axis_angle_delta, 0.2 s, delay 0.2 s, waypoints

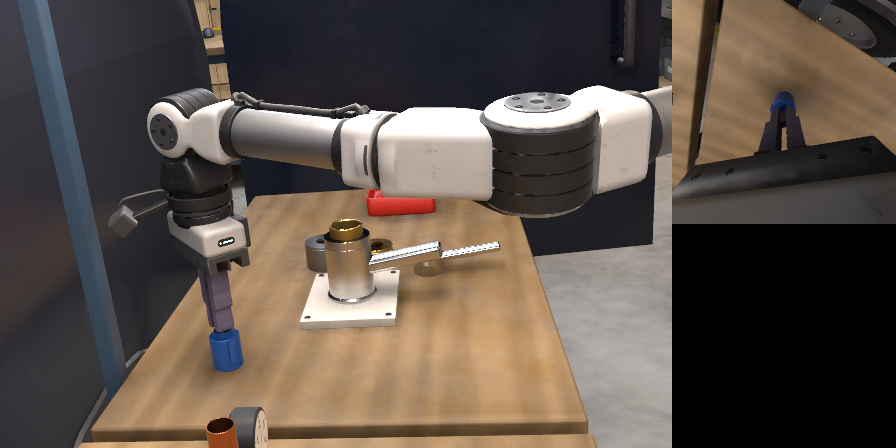R 883 80 62, 0 0 -100, 65 -76 0, 8. Base. Camera 598 829 431, 17 -93 -33, -98 -15 -10

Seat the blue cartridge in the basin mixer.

position: -0.1 -0.2 5.3; rotation: 0.00 0.00 1.00 6.6; gripper: 0.0
base: 0.0 0.0 0.0
